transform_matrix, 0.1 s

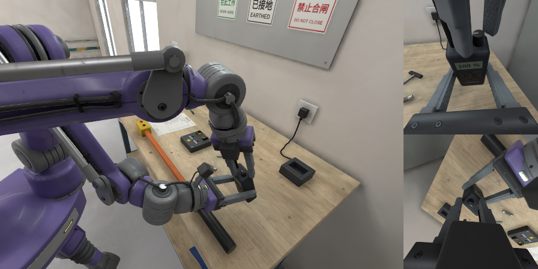R 574 159 200, 32 19 -93, -94 20 -29, 32. L 590 184 125, 78 58 -23, 61 -79 6, 54. Camera 523 -183 536, -13 81 -58, 98 20 5
right matrix: -0.129 -0.938 0.323 0.574 -0.961 0.198 0.192 0.159 -0.244 -0.286 -0.927 0.200; gripper: 0.032
left matrix: 0.148 0.609 0.779 0.590 0.185 -0.791 0.583 0.184 0.971 0.058 -0.230 0.125; gripper: 0.054

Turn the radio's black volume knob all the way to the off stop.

right matrix: -0.128 -0.938 0.323 0.573 -0.961 0.198 0.192 0.159 -0.244 -0.286 -0.927 0.200; gripper: 0.000
left matrix: 0.147 0.609 0.780 0.589 0.184 -0.791 0.583 0.184 0.972 0.058 -0.229 0.126; gripper: 0.044
